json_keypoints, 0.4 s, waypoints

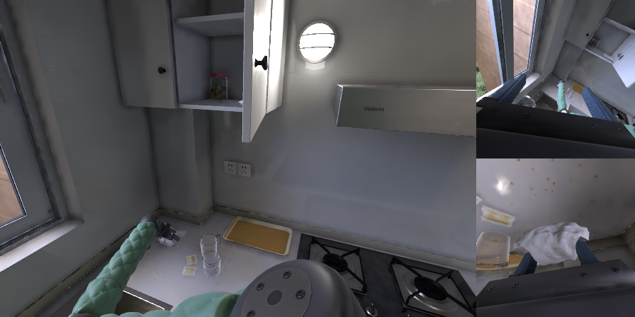R 746 -826 97, 1 -60 -80, 100 1 0, 64. L 704 85 907, 34 -90 -29, -91 -39 12, 110. Camera 101 -86 868, 34 -88 -34, -93 -36 1
{"right": {"points": [745.2, -753.3, 192.9, 704.4, -826.1, 97.0, 788.2, -825.1, 97.2]}, "left": {"points": [663.0, 192.8, 941.2, 644.5, 60.3, 914.4, 763.4, 110.5, 899.1]}}

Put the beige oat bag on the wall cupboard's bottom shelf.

{"right": {"points": [744.9, -754.1, 198.1, 706.5, -826.9, 102.4, 784.6, -826.0, 102.2]}, "left": {"points": [663.8, 191.7, 940.9, 645.2, 59.2, 914.1, 764.2, 109.4, 898.8]}}
